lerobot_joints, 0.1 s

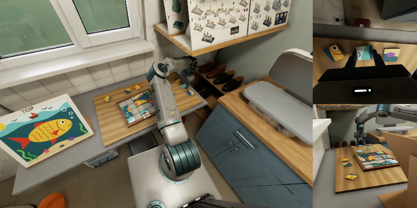R joints 2 73 -67 75 67 73 5, 580 -351 870, 0 0 -100, -96 -28 0, 47. Torso joints 533. Camera -6 124 1537, 57 -21 -79, -35 -94 0
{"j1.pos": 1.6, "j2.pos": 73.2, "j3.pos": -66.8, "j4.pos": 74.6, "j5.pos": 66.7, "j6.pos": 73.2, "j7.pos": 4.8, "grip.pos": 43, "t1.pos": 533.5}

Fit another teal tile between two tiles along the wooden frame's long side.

{"j1.pos": 1.5, "j2.pos": 72.8, "j3.pos": -67.0, "j4.pos": 74.5, "j5.pos": 66.4, "j6.pos": 73.6, "j7.pos": 4.9, "grip.pos": 37, "t1.pos": 533.6}
